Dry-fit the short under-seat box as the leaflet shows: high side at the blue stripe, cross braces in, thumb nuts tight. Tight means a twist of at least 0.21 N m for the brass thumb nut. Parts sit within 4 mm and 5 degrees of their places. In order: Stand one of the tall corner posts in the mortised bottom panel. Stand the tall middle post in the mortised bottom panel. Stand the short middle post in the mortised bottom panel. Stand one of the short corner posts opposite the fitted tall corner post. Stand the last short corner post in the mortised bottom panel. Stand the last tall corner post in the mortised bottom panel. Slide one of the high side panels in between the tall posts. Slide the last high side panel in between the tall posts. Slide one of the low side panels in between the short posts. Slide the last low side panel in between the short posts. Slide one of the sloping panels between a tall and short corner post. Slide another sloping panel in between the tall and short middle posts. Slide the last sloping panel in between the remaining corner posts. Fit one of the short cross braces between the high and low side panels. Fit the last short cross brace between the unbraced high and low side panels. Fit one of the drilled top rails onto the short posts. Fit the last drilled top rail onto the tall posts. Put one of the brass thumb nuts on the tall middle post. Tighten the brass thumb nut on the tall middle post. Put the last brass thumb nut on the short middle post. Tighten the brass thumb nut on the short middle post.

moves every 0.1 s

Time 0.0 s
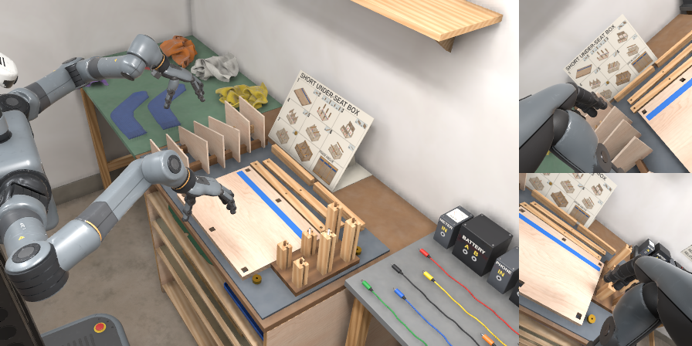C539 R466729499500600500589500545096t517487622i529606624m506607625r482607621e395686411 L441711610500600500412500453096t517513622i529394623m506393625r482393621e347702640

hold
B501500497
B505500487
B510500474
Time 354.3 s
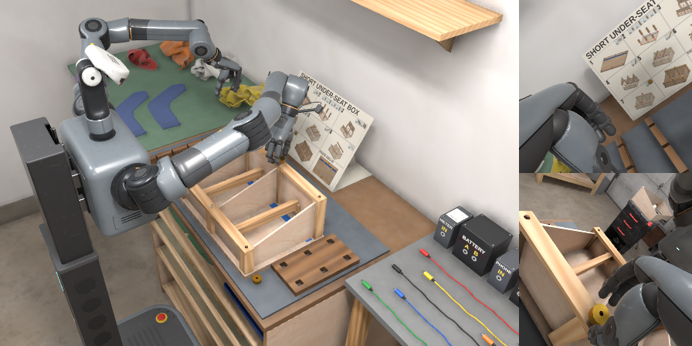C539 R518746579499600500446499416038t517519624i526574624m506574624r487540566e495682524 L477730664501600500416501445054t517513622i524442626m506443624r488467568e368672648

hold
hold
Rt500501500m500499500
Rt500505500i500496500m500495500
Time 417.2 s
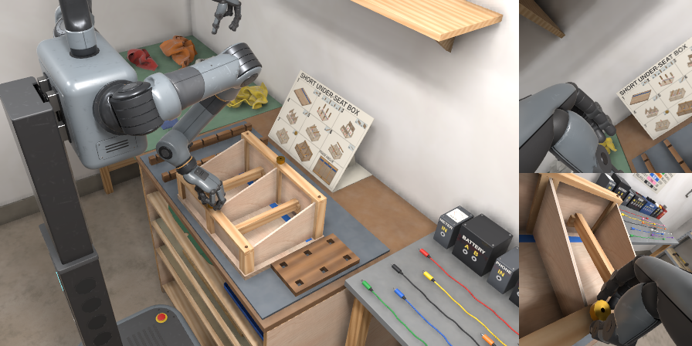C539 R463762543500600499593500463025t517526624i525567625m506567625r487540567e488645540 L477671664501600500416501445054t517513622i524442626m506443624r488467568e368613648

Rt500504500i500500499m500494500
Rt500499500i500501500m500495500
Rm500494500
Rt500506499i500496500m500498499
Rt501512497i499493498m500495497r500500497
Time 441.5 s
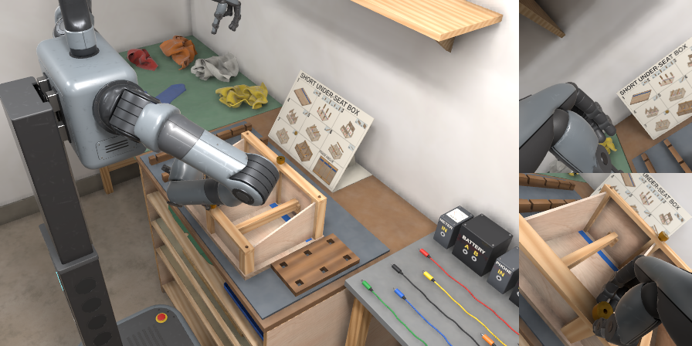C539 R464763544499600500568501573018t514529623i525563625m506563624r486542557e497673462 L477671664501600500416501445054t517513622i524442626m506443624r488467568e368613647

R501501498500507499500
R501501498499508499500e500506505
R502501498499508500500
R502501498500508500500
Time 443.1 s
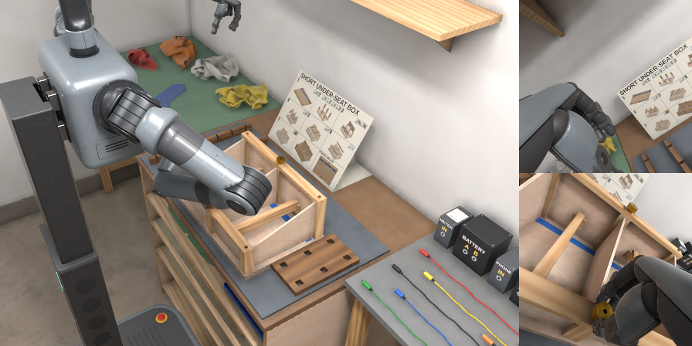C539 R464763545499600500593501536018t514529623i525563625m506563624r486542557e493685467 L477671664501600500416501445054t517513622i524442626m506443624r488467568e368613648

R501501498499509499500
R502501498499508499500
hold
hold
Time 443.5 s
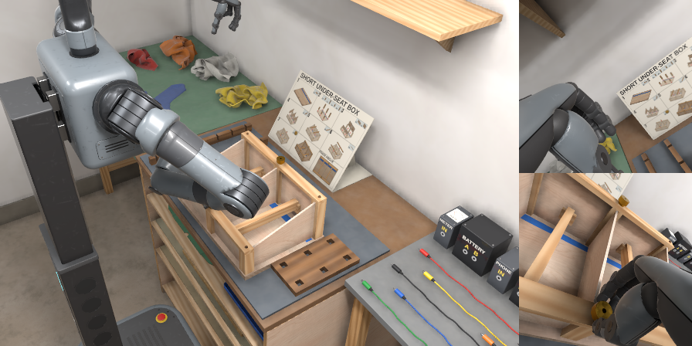C539 R464763544500600499596500527017t516529623i525565625m506560623r486542557e492688468 L477671664501600500416501445054t517513622i524442626m506443624r488467568e368613648

Rt510533487i498480493m500488495
hold
R500501502500501500500t507525491i499484495m500493497
Rt502509498i499494499m500498499
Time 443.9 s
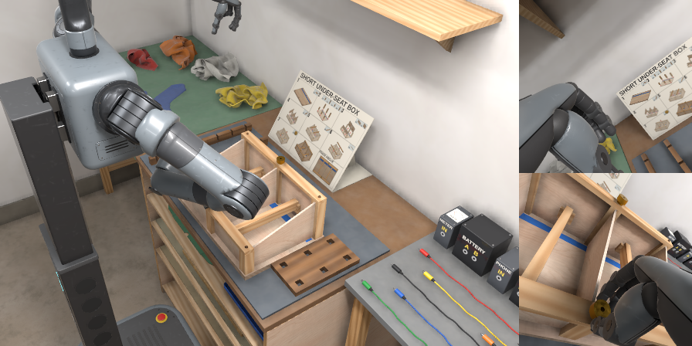C539 R464763543500600499596500527017t518529623i525565625m506559623r486542557e491688468 L477671664501600500416501445054t517513622i524442626m506443624r488467568e368613648

Rt500499500i500501500m500501500
Rt500499500
Rt500498500i500502500m500501500
Ri500502500m500502500
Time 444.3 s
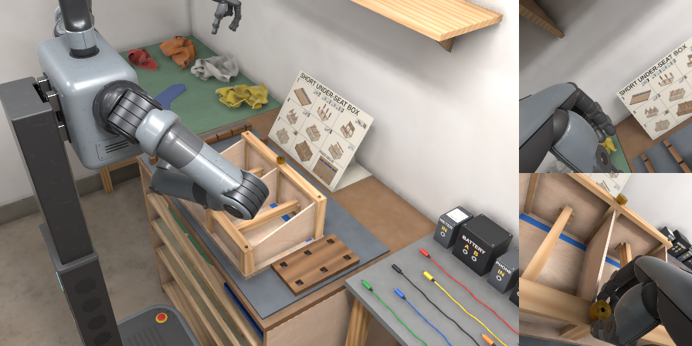C539 R464763544500600499596500526022t517526624i525567625m506561623r486542557e491688468 L477671664501600500416501445054t517513622i524442626m506443624r488467568e368613648

Rt501496500i501505500m500507500r500499501
Rt501490499i501510499m500515500r500499505
Rt501489500i501508500m500516501r500498506
R500499500t500494500i500505500m500509501r500498506
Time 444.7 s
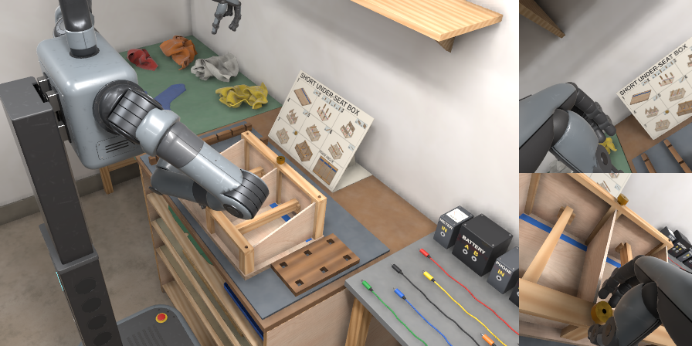C539 R464763544500600499596500526040t517518623i526575625m506574624r487541561e491688468 L477671664501600500416501445054t517513622i524442626m506443624r488467568e368613648

Rt499499500i500501500r500499505
Rr500500504
Rt500502500
hold
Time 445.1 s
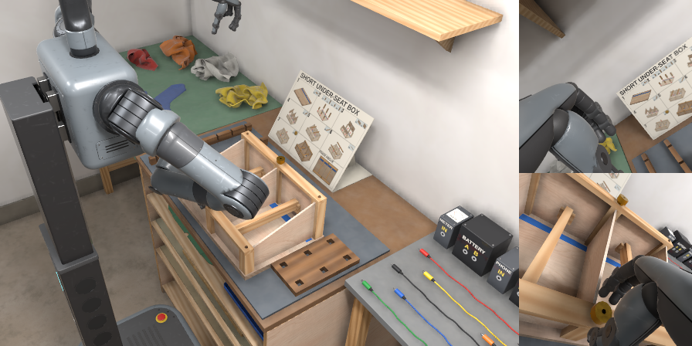C539 R464763544500600499596500526043t517517623i526576625m506576624r487540566e491688468 L477671664501600500416501445054t517513622i524442626m506443624r488467568e368613648

hold
hold
R500496500t500494500i501506500m500506500
R500491500t500488500i501511500m500511500
R500483499t500487500i501513500m500513500e505492499
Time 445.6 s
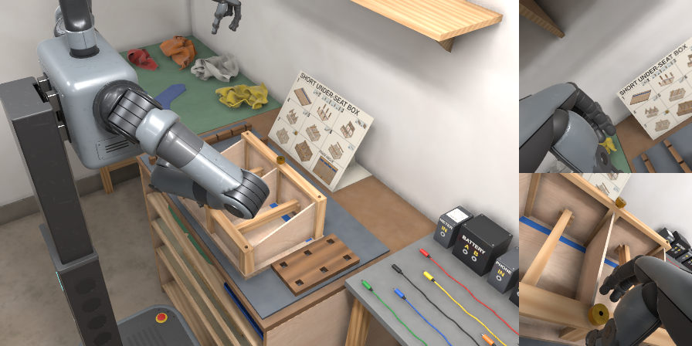C539 R464760544500600500596501526057t517510624i527584625m506584624r487540566e492688468 L477671664501600500416501445054t517513622i524442626m506443624r488467568e368613648

R502475499
R510470498500498500500t500495500
R518468498500495500500e504477479
R516477500501495501500e484500465
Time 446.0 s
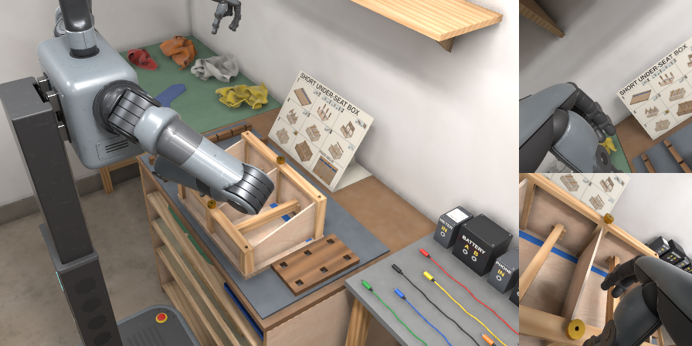C539 R469747544499600500595501531070t517503623i527590625m506590624r487540566e494680463 L477671664501600500416501445054t517513622i524442626m506443624r488467568e368613648

R513486499501496501500e461525456
R511491496500497500500e451534460
R511491496500498499500e450532469
R512492497500498498500e451529477
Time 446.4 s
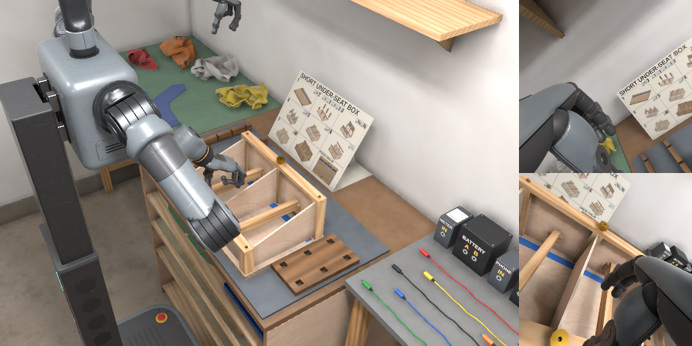C539 R474743543498600500594501535071t517503623i527590625m506590624r487540566e476692447 L477670664501600500416501445054t517513622i524442626m506443624r488467568e368613648

R512492498500498499500e453526484
R512492499500497499500e454525490
R520486498501495499500e435534498
R531479496501493499500e419544514
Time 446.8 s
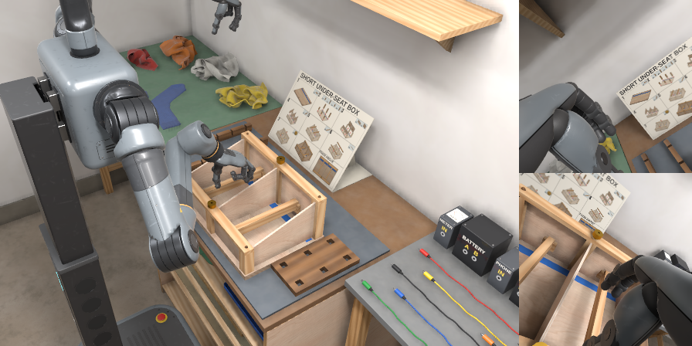C539 R482738542499600500591501541071t517503623i527590625m506590624r487540566e454704443 L477671664501600500416500445054t517513622i524442626m506443624r488467568e368613648

R537475492500493499500e426541532
R538475491499493499500e455531540
R536477493500493499500e487519534
R531480496500494499500e508509520
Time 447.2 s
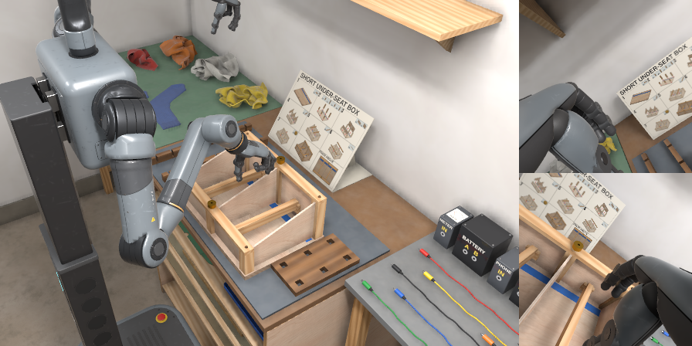C539 R498727538499600500586501550071t517503623i527590625m506590624r487540566e434718457 L477671664501600500416501445054t517513622i524442626m506443624r488467568e368613648

R524485497500495499500e516502509
R515490497500497499500
R508494498
R502496500500499500500
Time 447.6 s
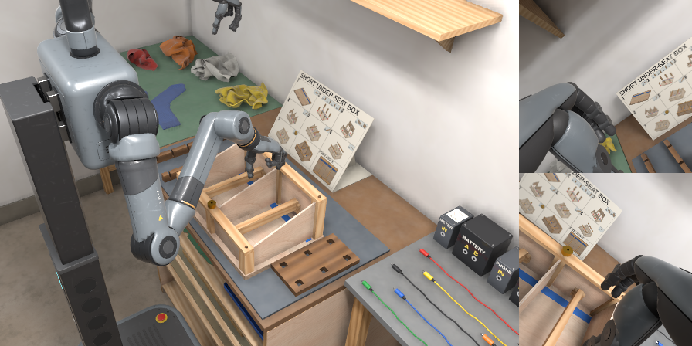C539 R504724537500600500584500554071t517503623i527590625m506590624r487540566e439718459 L477671664501600500416501445054t517513622i524442626m506443624r488467568e368613648

hold
hold
hold
hold
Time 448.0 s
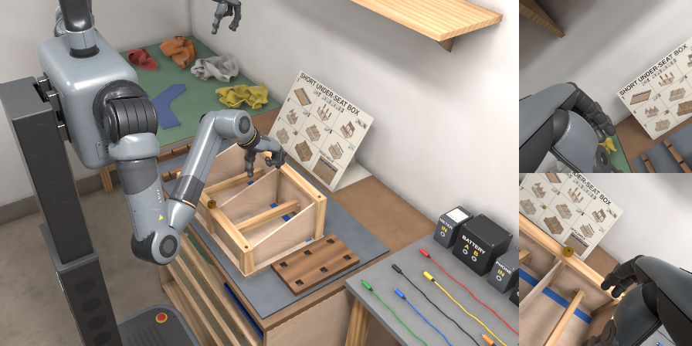C539 R504723538499600500584501554071t517503623i527590625m506590624r487540566e440718459 L477671664501600500416501445054t517513622i524442626m506443624r488467568e368613648

hold
R500500499
R500500499
hold
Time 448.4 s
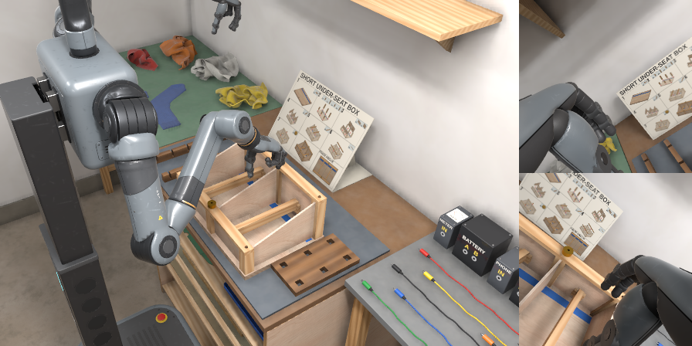C539 R504724537499600500584501554071t517503623i527590625m506590624r487540566e439718459 L477671664501600500416501445054t517513622i524442626m506443624r488467568e368613648

hold
hold
hold
hold
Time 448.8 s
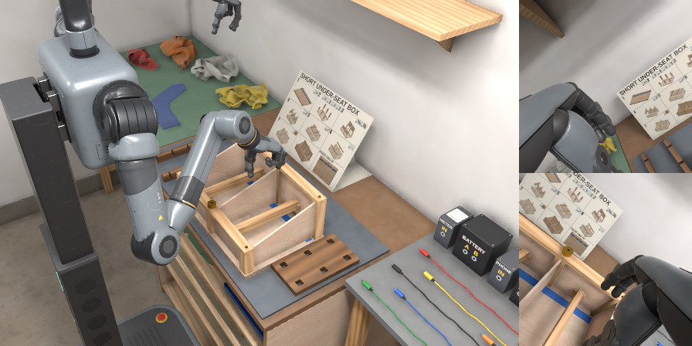C539 R504724537499600500584501554071t517503623i527590625m506590624r487540566e439718459 L477671664501600500416501445054t517513622i524442626m506443624r488467568e368613648

hold
hold
hold
hold
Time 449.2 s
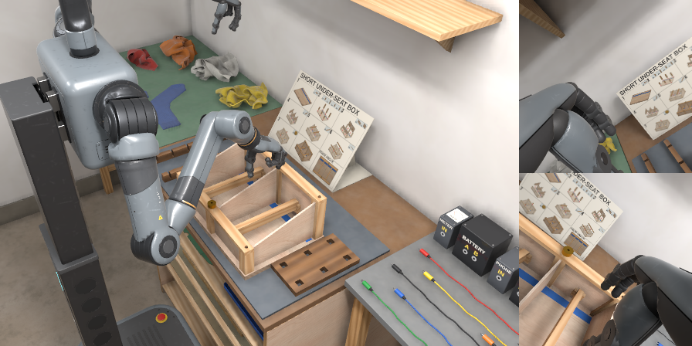C539 R504724537499600500584501554071t517503623i527590625m506590624r487540566e439718459 L477671664501600500416501445054t517513622i524442626m506443624r488467568e368613648

done
